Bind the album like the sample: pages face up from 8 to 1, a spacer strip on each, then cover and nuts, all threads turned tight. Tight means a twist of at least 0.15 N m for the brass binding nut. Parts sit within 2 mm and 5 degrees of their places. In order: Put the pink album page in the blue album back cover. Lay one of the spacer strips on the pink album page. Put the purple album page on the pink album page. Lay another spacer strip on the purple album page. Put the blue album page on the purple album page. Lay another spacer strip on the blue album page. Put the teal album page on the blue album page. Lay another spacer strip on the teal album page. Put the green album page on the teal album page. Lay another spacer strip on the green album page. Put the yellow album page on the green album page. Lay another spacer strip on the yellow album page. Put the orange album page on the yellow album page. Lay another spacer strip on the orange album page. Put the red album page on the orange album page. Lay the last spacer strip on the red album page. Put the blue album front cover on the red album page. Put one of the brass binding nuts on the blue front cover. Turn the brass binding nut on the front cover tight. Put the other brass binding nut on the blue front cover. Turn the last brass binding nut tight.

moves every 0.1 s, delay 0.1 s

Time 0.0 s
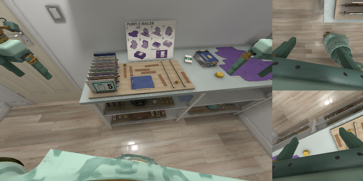C552 R614567326500600500401500512110e630525256 L400565317500600500599500489110e364531259 E507552

hold
B501500502
B504500506
R500500500 L500500500 B508500513
B512500519
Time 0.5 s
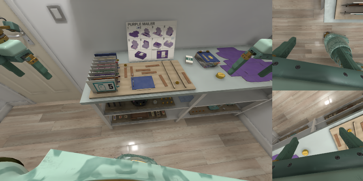C552 R614567326500600501401500512110e630525256 L400565317500600500599500489110e364531259 E507552

B516499525
B520499530
B523500536
B525500539
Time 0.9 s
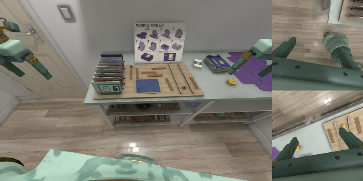C552 R614568326500600500401500512110e630525256 L400565317500600500599500489110e364531259 E507552

B527500542
B528500543
B529500544
B529500544
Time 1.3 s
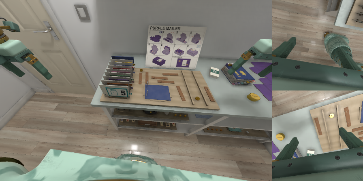C552 R614568326500600500401500512110e630525256 L400565317500600500599500489110e364531259 E507552

B527500543
B525500540
B524500537
B521500533
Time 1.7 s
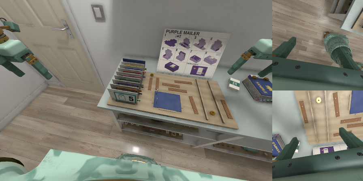C552 R614567326500600500401500512110e630525256 L400565317501600500599499489110e364531259 E507552

B518499528
B514499521
B510500515
B506500509
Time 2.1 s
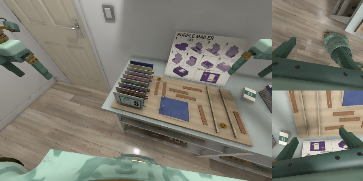C552 R614568326500600500401500512110e630525256 L400565317500600500599500489110e364531258 E507552

hold
hold
hold
hold
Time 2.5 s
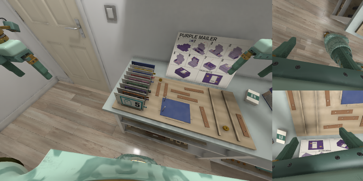C552 R614568326500600500401500512110e630525256 L400565317500600500599500489110e364531259 E507552

hold
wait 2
E493500
E471499
E439497
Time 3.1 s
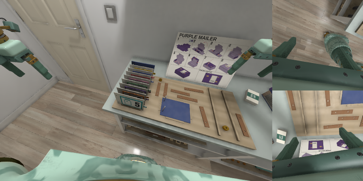C552 R613568328500600500401500511110e630525258 L399565316500600500599500490110e364531257 E506552

E412496
E402496
E415497
E445498
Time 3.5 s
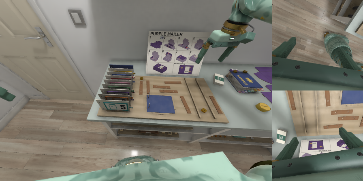C551 R575568360500600501403500477110e615525299 L378565278501600500597500523110e364531210 E487552

hold
hold
hold
hold
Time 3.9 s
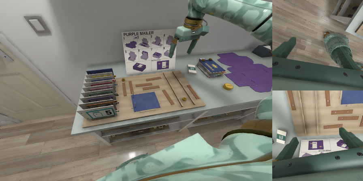C551 R557568369500600501407500464110e604526315 L373565260501600500593500537110e368531192 E479551

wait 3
R499500500501499500500
R496500502502498501500
R493501505504497502500
R489501507506494502500
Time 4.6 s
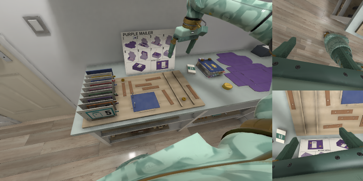C551 R555568369499600502408500462110e604526315 L373565260501600500593500537110e368531191 E479551

R485501510508492503500
R481500513510490504500
R477500516513488505500
R473498518516485505500
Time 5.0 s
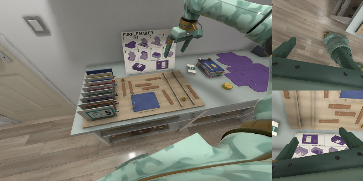C551 R549569374494599514413501451110e603528316 L373565260501600500593500537110e368531191 E479551

R470496520519484504500
R468494522522483504500
R467493523524483503500
R467492523525484501500
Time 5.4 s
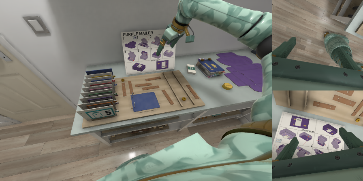C551 R536567383482591537427513433110e602532318 L373565260501600500593500537110e369531191 E479551

R466492522525486499500
R464493520526486498500
R461492517527486498500
R457489513528484499500
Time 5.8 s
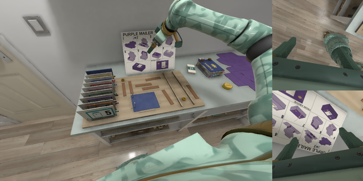C551 R521564391473573562442539428110e597536321 L373565260501600500593500537110e369531191 E479551

R453485508529482499500
R451480502531480499500
R452474498533478499500
R456468494535476498500
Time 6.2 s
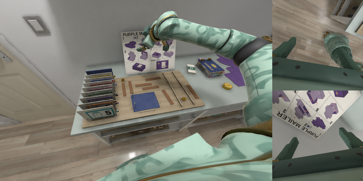C551 R501558393454544577461568438110e593542323 L373565260501600500593500537110e369531191 E479551

R461464489538474496500
R465464483540474493500e501517498
R469468476542475491500e500520498
R472475469543476490500
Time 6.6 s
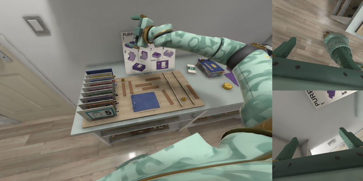C551 R485544388429508570484595473110e592548323 L373565260501600500593500537110e368531191 E479551

R475483462543477489500
R479492458542478487500
R482501456542479486500
R485510456541480485500
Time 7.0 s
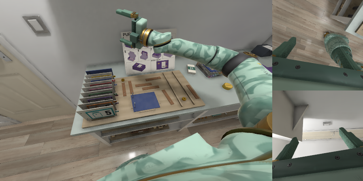C551 R476538372410487541500595530110e593554322 L373565260501600500593499537110e368531191 E479551

R489520457539481484500
R493527459537483484500
R497532463535484484500e501515495
R500536469532484484500e500516495
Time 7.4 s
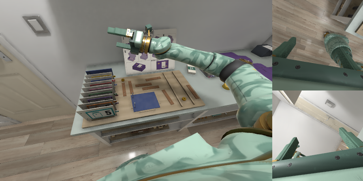C551 R472547354401493510504564577110e593560320 L373565260501600500593499537110e368531191 E479551

R503539474529485484500e500513495
R505539478526486484500e500510496
R507538482524488485500e500509496
R509536487521489486500e501508496
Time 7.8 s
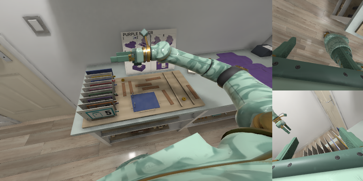C551 R473563344401515491496528596110e593565318 L373565260501600500593499537110e368531191 E479551

R510533490517491488500e501507497
R510529493514492489500e501506497
R509525495512493490500e500505498
R508519496510494492500e500503498
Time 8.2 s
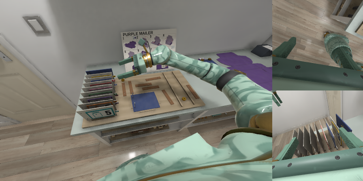C551 R478576341407533485486505599110e594567317 L373565260501600500593500537110e369531191 E479551

R507515497507496494500e501502499
R505510498505498495500e501501499
R503506499502499497500
hold
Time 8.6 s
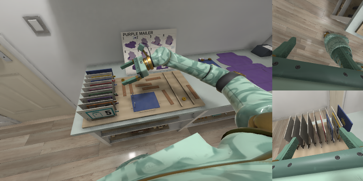C551 R480582340411542484481496598110e594568316 L373565260501600500593500537110e368531191 E479551

hold
hold
hold
R498504499500500500460 L507500503501503500500
R495511499501500500460 L516500509503508499500
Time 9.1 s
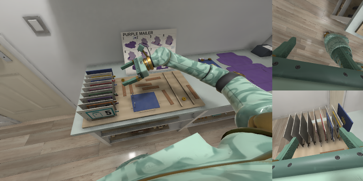C551 R480583340411542484481497598103e594569316 L374565261501600500593499536110e369531192 E479551

R492520498501500500460 L528499516505514498500e498495509
R490527498500500500460 L539499523507519497500
R490530498500500500466 L548500527509523497500
R492528499500500500500 L553499529510525497500
